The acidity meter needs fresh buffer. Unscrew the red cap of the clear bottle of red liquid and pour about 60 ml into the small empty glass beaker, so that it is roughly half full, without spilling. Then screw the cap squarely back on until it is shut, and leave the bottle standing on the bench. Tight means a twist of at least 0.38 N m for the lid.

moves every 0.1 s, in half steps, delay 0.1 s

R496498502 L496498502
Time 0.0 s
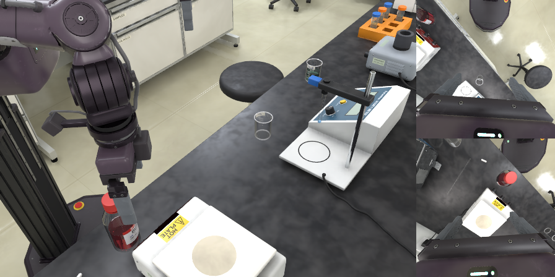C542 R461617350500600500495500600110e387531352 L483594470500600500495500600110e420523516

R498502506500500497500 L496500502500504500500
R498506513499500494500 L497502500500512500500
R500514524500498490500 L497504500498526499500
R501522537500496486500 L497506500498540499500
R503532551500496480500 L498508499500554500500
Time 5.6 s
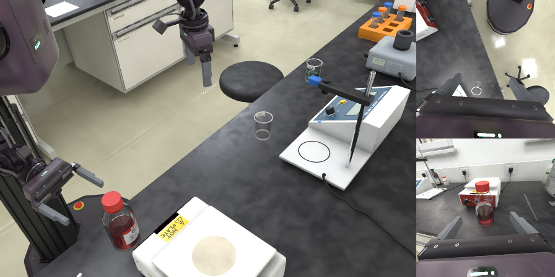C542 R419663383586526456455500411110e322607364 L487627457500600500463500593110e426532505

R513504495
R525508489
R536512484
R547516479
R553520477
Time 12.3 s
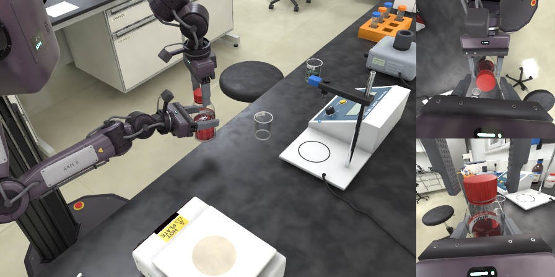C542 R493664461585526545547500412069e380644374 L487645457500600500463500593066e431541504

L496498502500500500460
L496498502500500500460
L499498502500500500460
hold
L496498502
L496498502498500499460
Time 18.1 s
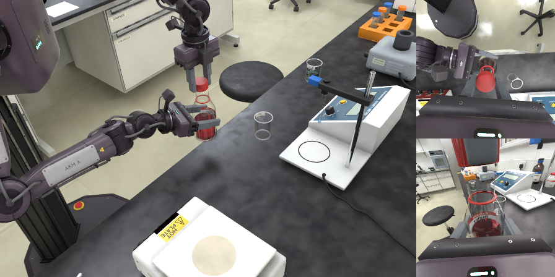C542 R494664462585526546547502412069e381644375 L487635457500600500577500564041e438550513

R533496540522500511500 L496422502e472452480
R542496552527500514500 L498436503e478466482
R545496557532500518500 L498460503e488484486
R547498555533500519500 L498480503
R542498552532500518500 L496492502
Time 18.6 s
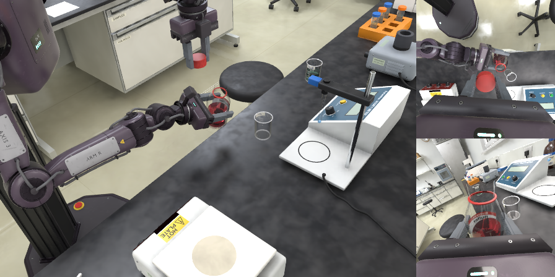C542 R505664474582525552545530416069e389648387 L487618457500600500577500564041e431538510

R536496546533500516500
R533496540534500517500
R529498538533500519500 L496498502
R526498536533500519500e524498552
R526498536533500516500
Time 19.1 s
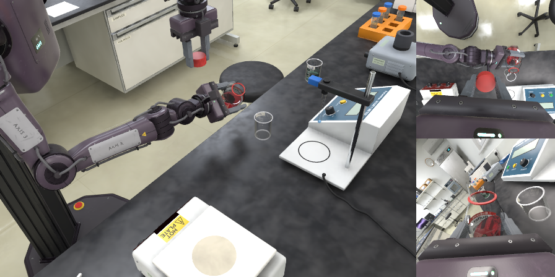C542 R516664486578520560537562431069e398649401 L487618457500600500577500564041e431538510

R526498533531500515500
R524496529528500515500
R517498524522500513500
R512496518517500510500
R505496511
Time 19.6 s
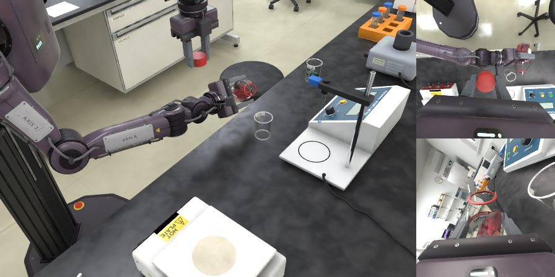C542 R523665494575515564526583450069e404647412 L487618457500600500577500564041e431538510

R500496503503500502500
hold
hold
hold
R500498497504500501500
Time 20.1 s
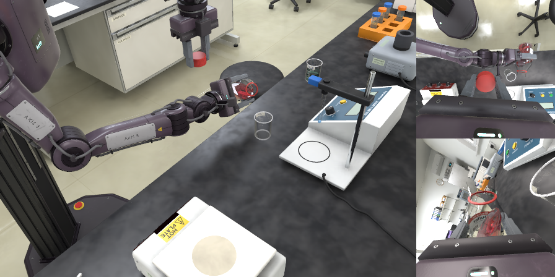C542 R524665495575514565525585453069e405647413 L487618457500600500577500564041e431538510

R501502491509500504500
R505506486516500509500
R506506482522500511500
R507504480527500514500
R506502485530500516500
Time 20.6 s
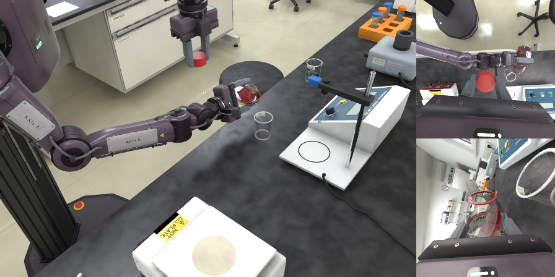C542 R525667492574510567518592466069e405647413 L487618457500600500577500564041e431538510

R503496492528500515500
R501492496525500513500
R500486497522502511500
R498486499517500510500
R497486500514500508500
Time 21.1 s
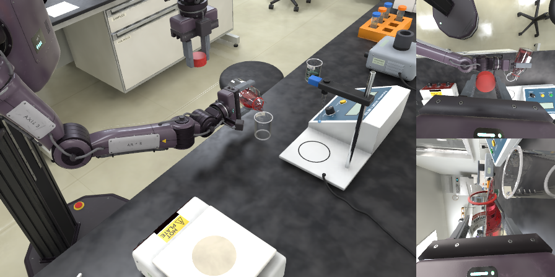C542 R526666489573503568505599489069e406646415 L487618457500600500577500564041e431538510

R497490500511500505500
R497492500508500503500
R498494499506500502500
hold
R497496500
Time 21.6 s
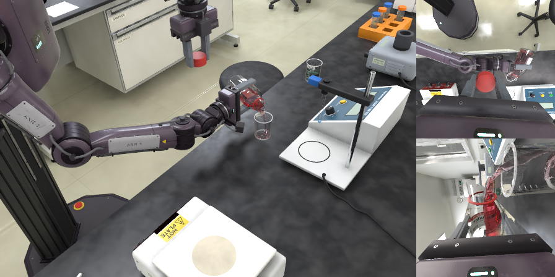C542 R527664489573501568501600498069e406646416 L487618457500600500577500564041e431538510

hold
hold
hold
hold
hold
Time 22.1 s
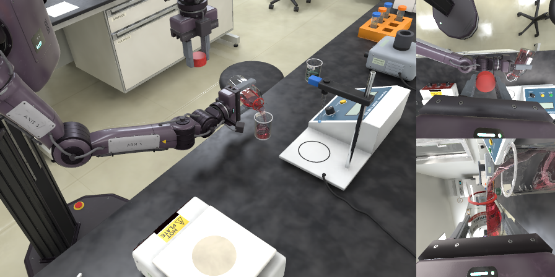C542 R527664489573501568501600498069e406646416 L487618457500600500577500564041e431538510

hold
hold
hold
hold
hold
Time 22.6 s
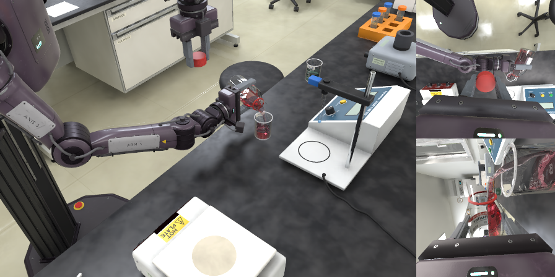C542 R527664489573501568501600498069e406646416 L487618457500600500577500564041e431538510

hold
hold
hold
R497496500498500499500
R497500500494500498500
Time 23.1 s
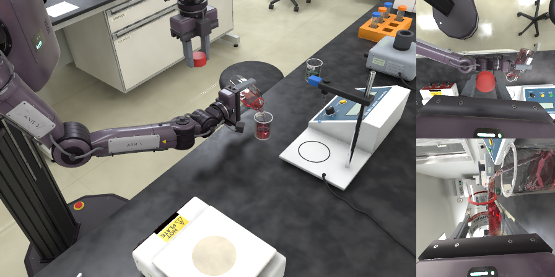C542 R527664489573501568501600498069e406646416 L487618457500600500577500564041e431538510

R496504502489500495500
R496506502483500490500
R496508502476500485500e507496500
R495506507470500484500
R492502511467500484500
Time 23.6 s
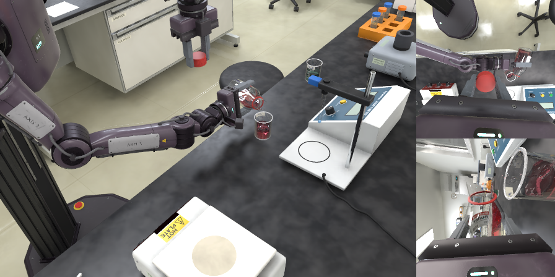C542 R526667490573505568510598481069e406646415 L487618457500600500577500564041e431538510

R488492513468500482500
R484488516468500482500
R480486510468500482500
R476486500468500482500
R470490486468500482500
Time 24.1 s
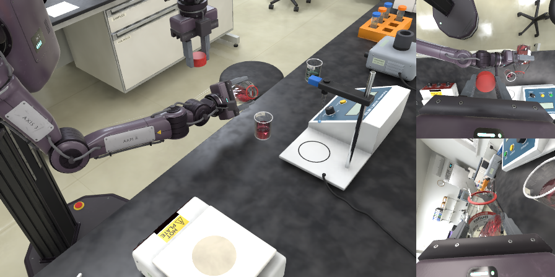C542 R523665493575514565526584451069e404647412 L487618457500600500577500564041e431538510

R469492475468500482500
R468496470468500482500
R469494468468500482500
R468496465468500482500e480504463
R467496464468500482500e478502462
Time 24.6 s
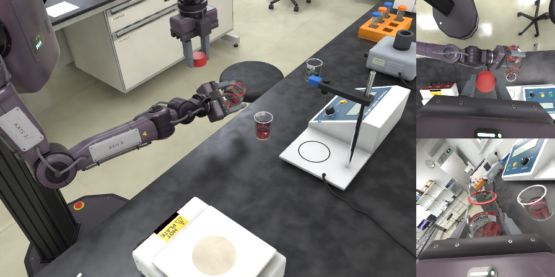C542 R515664485578521559538559428069e398649401 L487618457500600500577500564041e431538510

R463496462468500482500e477498457
R460494457468500482500e475496453
R454496450468500482500 L496502502
R451498448468500482500 L496510502
R451498448468500482500 L496526502
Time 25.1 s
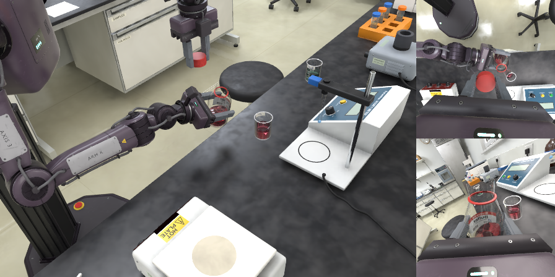C542 R503664472582525551545526415069e389648388 L487618457500600500577500564041e431538510

R453498452470500484500 L496542502
R463498462478500487500 L499558502
R474496474484500491500 L498568503
R485498487491500496500 L498560503
R493498495497500498500 L498542503
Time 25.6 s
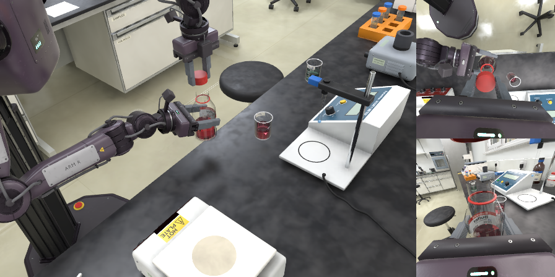C542 R494664461585526546547501412069e381644375 L487633457500600500577500564041e435545511

L498522503
L496506502
hold
hold
R499496502498500499500
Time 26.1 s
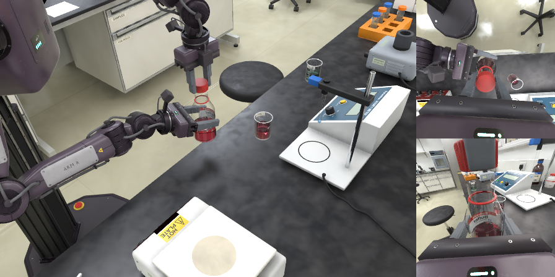C542 R493664461585526546547500412069e381644374 L487638457500600500577500564041e437548512

hold
hold
L498506503
L497512505
L497510505
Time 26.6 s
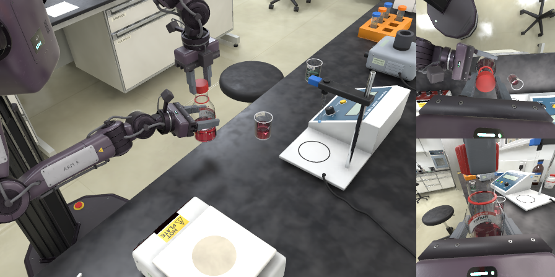C542 R493664461585526546547500412069e381644374 L487639457500600500577500564041e437548512

L498506503
L496504502
L496504502
L496506502
L496508502
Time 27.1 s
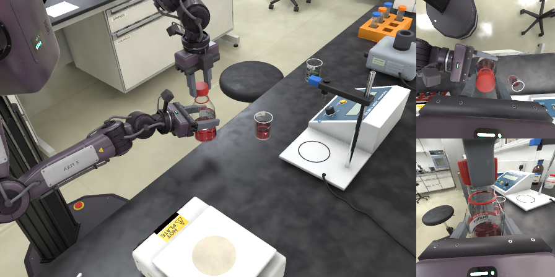C542 R493664461585526546547500412069e381644374 L487641458500600500577500564041e438550512

L498506503
hold
hold
hold
L497506500e500502490
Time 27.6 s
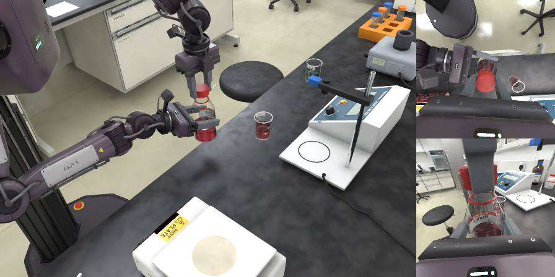C542 R494664461585526546547500412069e381644374 L487642458500600500577500564041e438551512

L497512500
R497498500 L496512502
L496508502500504500500
L498504503500524500500
L498500503500548500500
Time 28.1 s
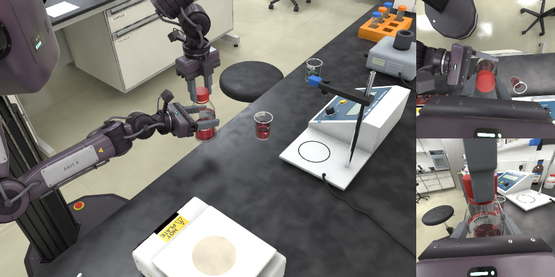C542 R493664461585526545547500412069e381644374 L487645457500600500579500561041e438551512

L496500502500572500500
L496500502500590500500
L496500502500598500500e494490491
L496500502500598500500e500502497
L496500502500598500500e501506498
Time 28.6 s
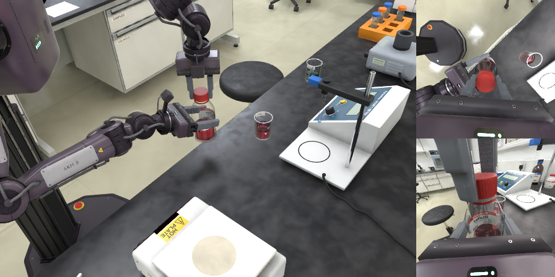C542 R493664461585526545547500412069e381644374 L487645458500600500599500487041e436548510

L496500502500600500500e501506498
L496500502500600500500e501504498
L496500502500600500500e501502496
L496500502500600500500e502506497
L496500502500600500500e501506498
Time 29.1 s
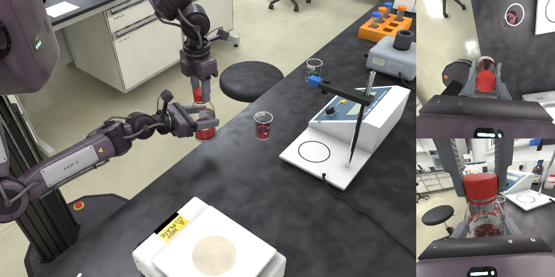C542 R493664461585526545547499412069e381644374 L487645458500600500547500412041e436548510

L496500502500598500500e501504498
L496500502500598500500e501504498
L495500504500600500500e502506497
L495500504499600502500e502506497
L496500502499598502500e501504496
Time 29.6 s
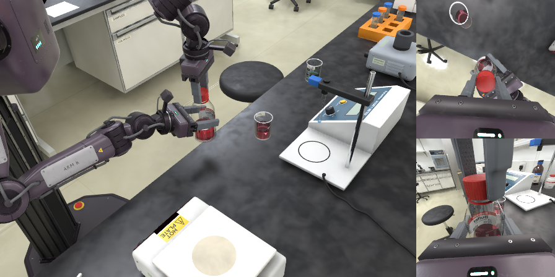C542 R493664461585526545547499412069e381644374 L487645457501600500455500411041e436548510

L496500502500598500500e502504494
L495500504500600500500e501502496
L497500505502600501500e502508497
L497500505502600501500e502508497
L497500505500598500500e501502496
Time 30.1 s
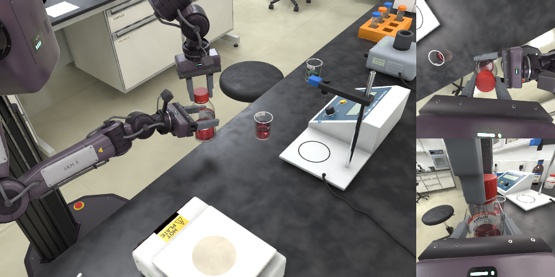C542 R493664461585526545547499412069e381644374 L487646457501600500401501486041e436548510

L497500505500598500500e501502496
L497500505502598501500
L498500503502588501500
L498498503500574500500
L497500505500556500500
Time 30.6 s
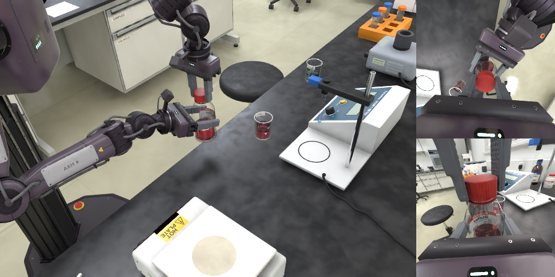C542 R494664461586526544546499411069e381644374 L487646457500600500426501567041e435546509

L495500507502538501500
L497500505502522501500
hold
hold
L497500505501506498537
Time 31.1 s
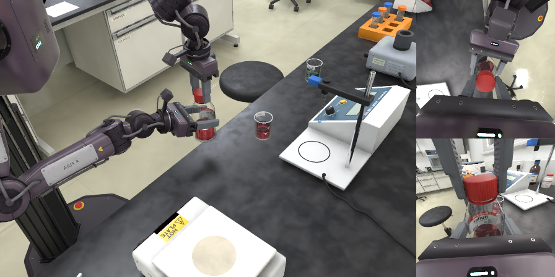C542 R494664460587526543545499410069e380644375 L487646457500600499442500581041e434544507

hold
hold
hold
hold
hold
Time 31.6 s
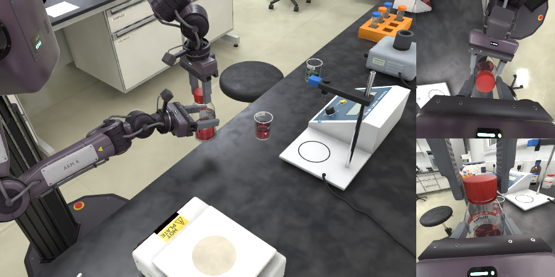C542 R493664461586526545546500411069e380644375 L487646458500600500442500582055e434544508

hold
hold
hold
hold
hold
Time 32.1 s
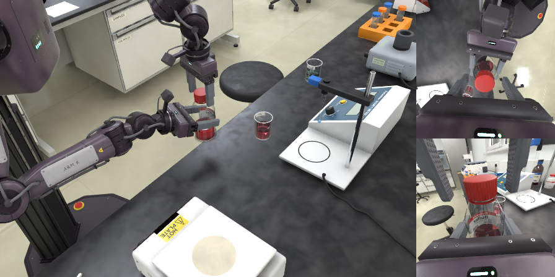C542 R493664461585526546547500412069e381644374 L487646458500600500444500583078e434544507

L497486500
R496498499 L496470502
R491496491500504500500 L496450502
R485496477500508500500 L496434502
R474498454500514500500 L496432502
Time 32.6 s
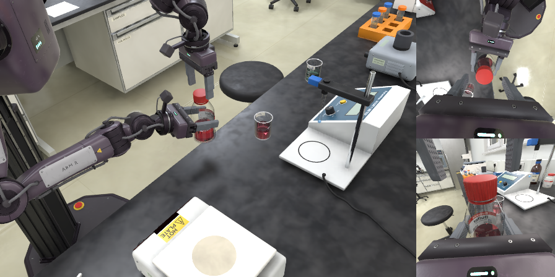C542 R493664459586526544545500411069e380644373 L487638458500600500444500583078e432540508

R463500434500520500500e451492482 L496442502
R455500419500526500500 L496462502
R449502407500530500500 L498482503
R448502401500532497500
R448500401500532497500 L499498502
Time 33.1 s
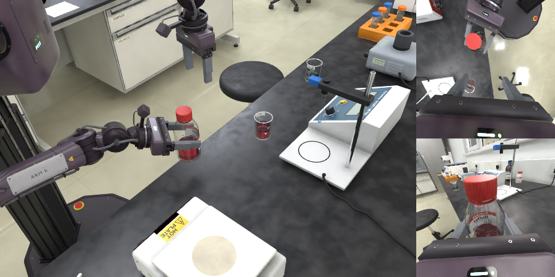C542 R481665437594526524524500403069e366639367 L487627458501600500444500583078e428534508

R446502403500532500500
R446502400500532500500
R444502399500532500500
R443500401498532499500
R443502401498534499500
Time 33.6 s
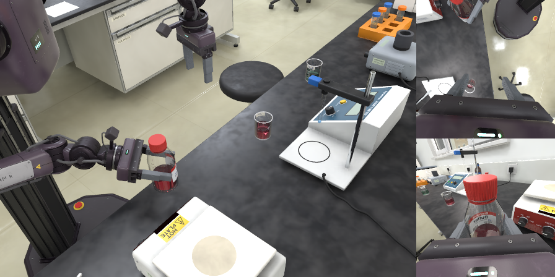C542 R466666409596526495495500400068e351630361 L487627457500600500444500583078e428534508

R443500401500534500500
R443502401500532500500
R444504403500530500500
R449508412500528500500
R456514427498524499500
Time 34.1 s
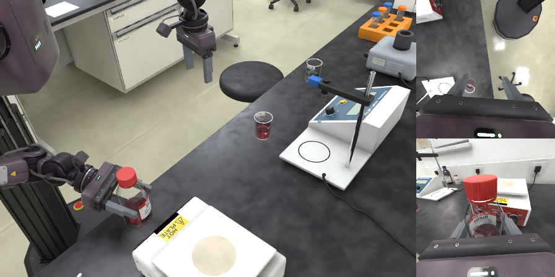C542 R451667382591526467466500406068e340620358 L487627457500600500444500583078e428534508

R467520450498518499500
R479520468500512500500
R489516485
R493510495500502500500
R497504500
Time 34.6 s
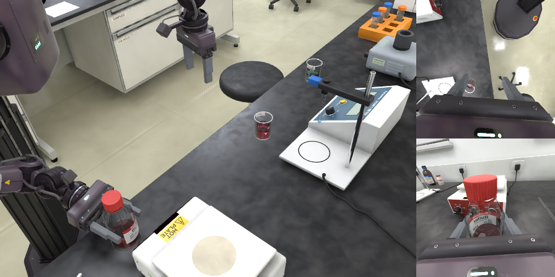C542 R445672371586526457455500411068e337619359 L487627458500600500444500583078e428534508

hold
R498498503
hold
hold
R497498500500500500536
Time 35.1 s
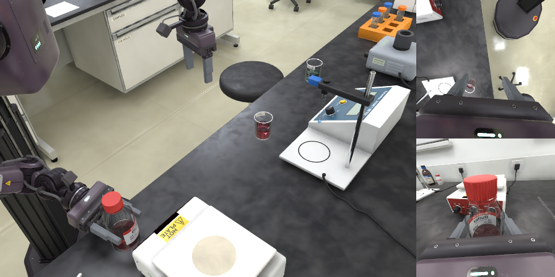C542 R445673371586526456455500411068e336619360 L487627458500600500444500583078e428534508

hold
hold
hold
hold
hold
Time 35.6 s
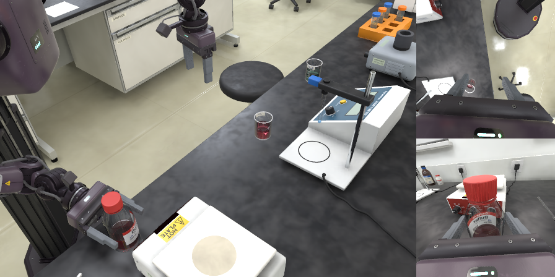C542 R445673371586526456455500411097e336619359 L487627458500600500444500583078e428534508

hold
hold
R498498503
R490496507
R479492512
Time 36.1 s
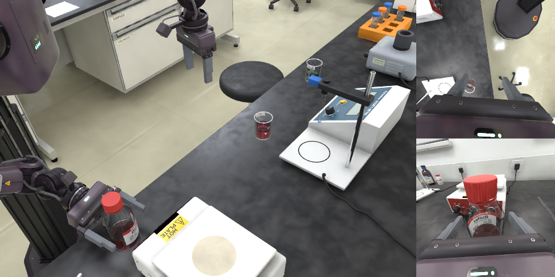C542 R445673371586526456455500411104e336619360 L487627458500600500444500583078e428534508

R462488519
R446484528
R433478536
R426476538
R431478534
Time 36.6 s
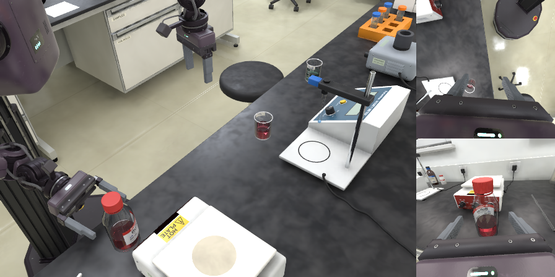C542 R431669378586526457455500411104e330615361 L487627458500600500444500583078e428534508

R442482530
R459486523
R475492514
R488496506
R495498504
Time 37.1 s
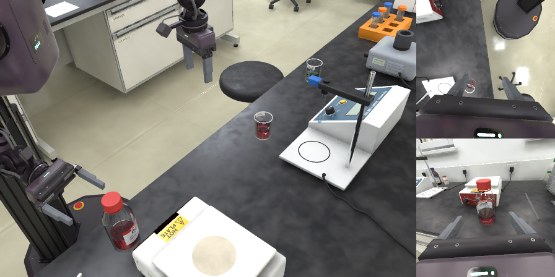C542 R420665384586526456455500411104e324609364 L487627458500600500444500583078e428535507

hold
hold
L498498503
hold
hold
